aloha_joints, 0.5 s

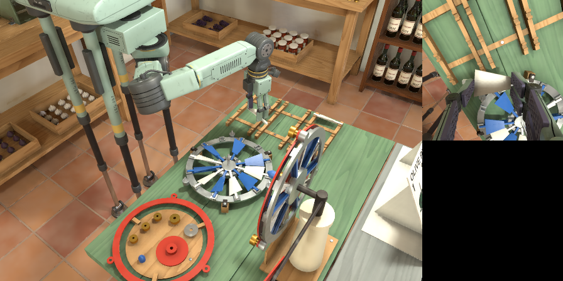R joints 53 108 -76 120 -68 92 6, 613 78 138, 1 0 -100, 90 -44 1, 61. Torso joints 617. Base. Camera 1052 -776 907, -44 58 -69, 82 56 -5
[0.923, 1.890, -1.330, 2.101, -1.182, 1.600, 0.109, 0.51, 0.617, 0.000, 0.000, 0.000]

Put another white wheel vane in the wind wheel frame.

[1.314, 1.830, -1.326, 2.282, -1.217, 1.582, 0.209, 0.45, 0.617, 0.000, 0.000, 0.000]
